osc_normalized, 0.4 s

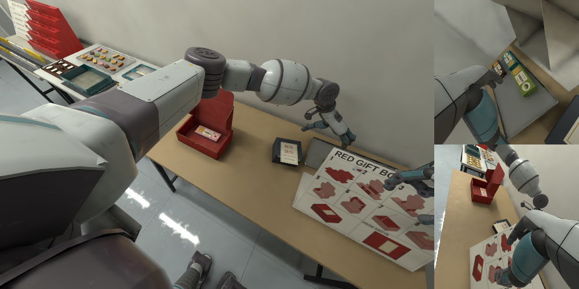R 462 -286 334, -1 1 -100, 57 82 0, 39, tips 21 17 153, 22 99 155, 8 54 93. L 782 -139 121, 19 1 -98, 3 100 1, 119, tips 22 29 142, 30 -147 142, 5 -147 143. Base. Camera 134 38 720, 49 30 -82, 52 -85 0

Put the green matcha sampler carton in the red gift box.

[0.000, 0.000, 0.000, 0.000, 0.000, 0.000, 0.33, 0.000, 0.000, 0.000, 0.000, 0.000, 0.000, 0.000, 0.000, 0.000, -0.047, -0.544, -0.156, -0.003, 0.064, -0.018, -1.00, 0.000, 0.000, 0.000, 0.000, 0.000, 0.000, 0.000, 0.000, 0.000, 0.000, 0.000, 0.000]
